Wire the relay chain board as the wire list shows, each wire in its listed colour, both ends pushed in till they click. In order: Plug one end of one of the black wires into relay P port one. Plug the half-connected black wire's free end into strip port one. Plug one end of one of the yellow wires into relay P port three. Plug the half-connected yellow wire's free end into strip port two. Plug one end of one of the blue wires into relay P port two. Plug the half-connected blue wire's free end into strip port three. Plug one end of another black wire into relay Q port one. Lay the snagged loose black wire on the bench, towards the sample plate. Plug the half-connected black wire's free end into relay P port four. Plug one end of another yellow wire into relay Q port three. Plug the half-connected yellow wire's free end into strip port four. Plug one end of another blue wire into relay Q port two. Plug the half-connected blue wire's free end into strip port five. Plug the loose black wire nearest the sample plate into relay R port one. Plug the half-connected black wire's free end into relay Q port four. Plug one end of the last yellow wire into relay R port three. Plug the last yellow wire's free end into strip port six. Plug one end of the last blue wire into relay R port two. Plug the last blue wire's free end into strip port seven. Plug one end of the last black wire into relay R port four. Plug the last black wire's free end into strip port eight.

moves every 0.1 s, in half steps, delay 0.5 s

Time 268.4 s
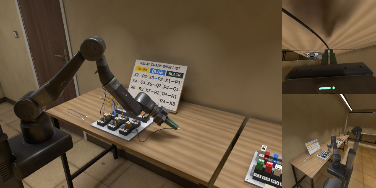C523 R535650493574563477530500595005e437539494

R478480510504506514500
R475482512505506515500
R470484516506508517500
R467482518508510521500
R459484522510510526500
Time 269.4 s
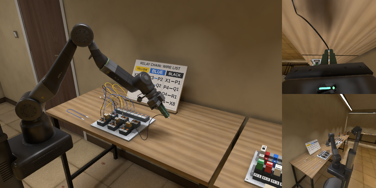C523 R523638500550584478541500591005e424529508

R415504549532520549500
R411504551536520547500
R407506551537520546500
R401510553537520545500
R400516556535520541500
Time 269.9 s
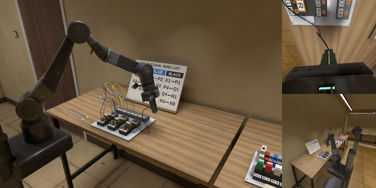C523 R504637512511599494554499584005e421527510

R411528551529516533500
R428540539520510524500
R453546522510506513500
R476542509
R490526502
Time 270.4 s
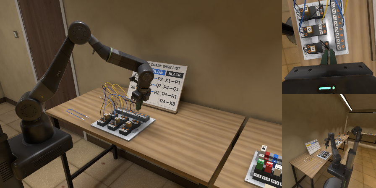C523 R480639527472592528568499573005e423527507

hold
hold
hold
hold
hold
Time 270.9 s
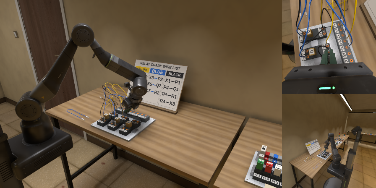C523 R467650535461582541573500568005e427531509

R496500497
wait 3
R498502501
R500508500
R500510500
R497508499
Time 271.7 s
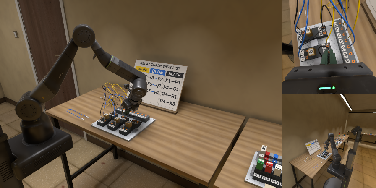C523 R467650534462583541573500568005e427531509

R497508499
R497508499
hold
hold
hold
R497506499
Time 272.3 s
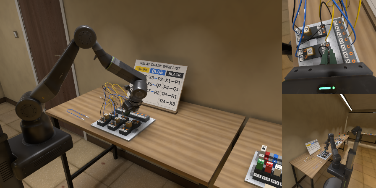C523 R467653534462583541573500568005e428533509

R497514499
R497516499
R497518499
R497516499
R498514501
hold
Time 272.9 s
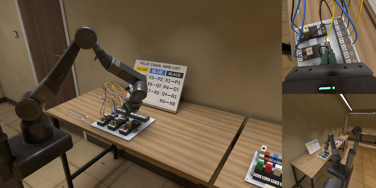C523 R467654534461582541573500568005e430534509

hold
hold
R498508501
R498502501
R498498501
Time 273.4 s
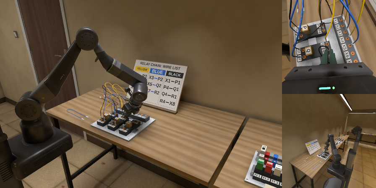C523 R467655534461582542573500568005e431535509

R497496499
R497494499
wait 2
R497496499500500500510
R497498499
hold
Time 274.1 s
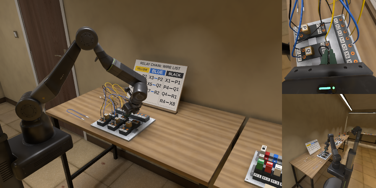C523 R467655534461583541573500568005e430534509

hold
hold
R498500501
hold
hold
hold
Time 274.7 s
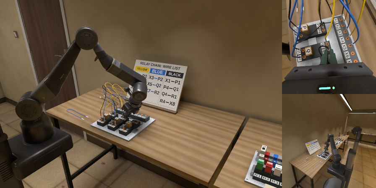C523 R467655534462583541573500568015e430534509

hold
R504476494502502495500
R514452487504506489500
R529432477506518488500
R543424473506532490500
R558428473509546491500
R566436475511554495500
R559432481515556499500
